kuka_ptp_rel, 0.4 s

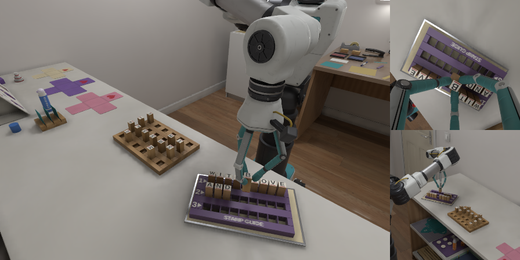R joints 117 6 -112 91 112 -71 142, 586 96 105, 0 0 -100, 43 -90 0, 17, tips 0 -14 199, 13 7 200, -14 7 199. Torso joints 283. Base. Camera 950 220 477, -66 -51 -56, -61 79 0

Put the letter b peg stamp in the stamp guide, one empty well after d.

PTP_REL {A1 -2.22, A2 -0.64, A3 -1.83, A4 0.53, A5 -2.83, A6 2.34, A7 1.50}
GRIP(1.4)
SET_middle({middle_x 0.6, middle_y 1.0, middle_z 0.0})
